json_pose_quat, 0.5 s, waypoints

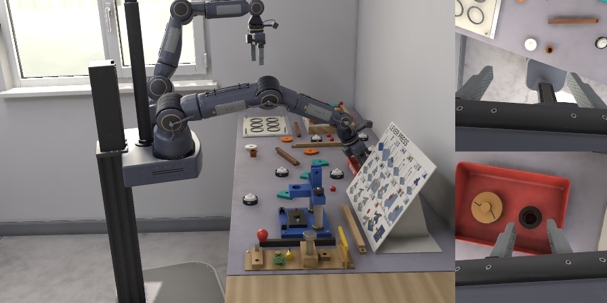R 779 -257 55, 50 1 -86, 2 -100 0, 45. L 497 218 411, 0 0 -100, 0 -100 0, 110. Base. Camera -95 -1842 772, 20 92 -34, 97 -23 -5
{"right": {"position": [0.779, -0.257, 0.055], "rotation": [0.004, -0.965, -0.008, -0.261], "gripper": 0.045}, "left": {"position": [0.497, 0.218, 0.411], "rotation": [0.000, -1.000, 0.000, 0.001], "gripper": 0.110}, "base": [0.000, 0.000, 0.000]}

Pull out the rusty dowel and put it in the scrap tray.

{"right": {"position": [0.735, -0.267, 0.085], "rotation": [0.002, -0.966, -0.009, -0.258], "gripper": 0.025}, "left": {"position": [0.496, 0.218, 0.411], "rotation": [0.000, -1.000, 0.000, 0.000]}}
